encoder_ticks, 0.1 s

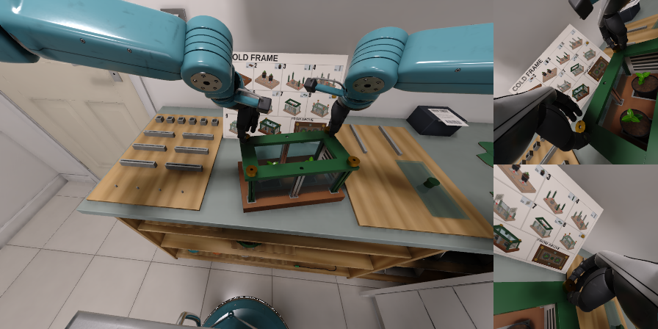R joints 130 34 -114 104 73 -81 98, 588 -193 973, 1 0 -100, 88 -47 0, 10, tips 11 36 123, 24 66 125, 5 57 122. L joints 133 25 -110 110 78 -61 75, 534 42 987, -1 0 -100, -96 27 0, 33, tips 15 -23 125, 24 -71 126, 6 -71 125. Torso joints 206. Base. Head 6 49. Camera 190 7 1256, 66 7 -75, 10 -100 0
3532,2440,754,3232,2876,1131,3161,10,11,36,123,24,66,125,5,57,122,3562,2335,796,3295,2934,1350,2899,33,15,-23,125,24,-71,126,6,-71,125,206,0,0,2048,2113,2603

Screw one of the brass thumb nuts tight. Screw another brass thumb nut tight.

3531,2432,755,3227,2878,1128,3166,0,25,60,112,21,48,119,5,53,121,3562,2337,795,3295,2934,1351,2898,33,15,-23,125,23,-71,126,6,-71,125,206,0,0,2048,2114,2601
